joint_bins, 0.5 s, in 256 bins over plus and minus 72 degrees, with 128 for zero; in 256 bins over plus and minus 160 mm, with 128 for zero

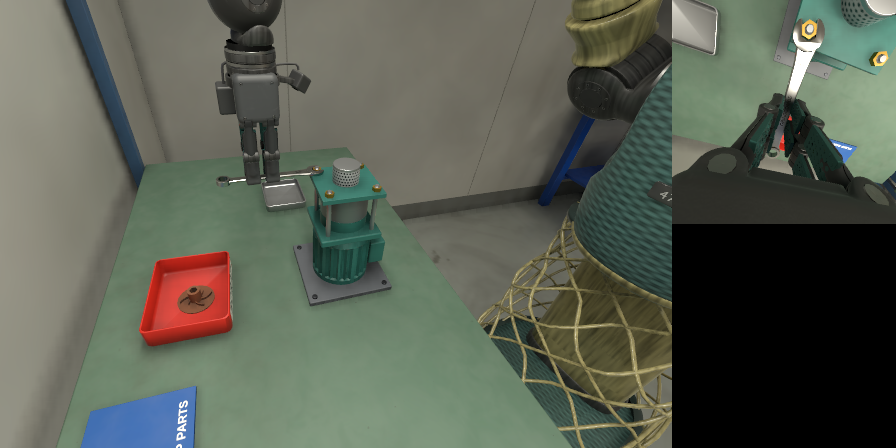R joints 147 13 2 98 -15 -49 12, 767 -310 982, 1 0 -100, 13 99 0, 13. Torso joints 549. Camera 869 151 1234, -37 -70 -61, -90 43 5

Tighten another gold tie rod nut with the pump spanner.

129 125 118 129 138 129 152 0 128
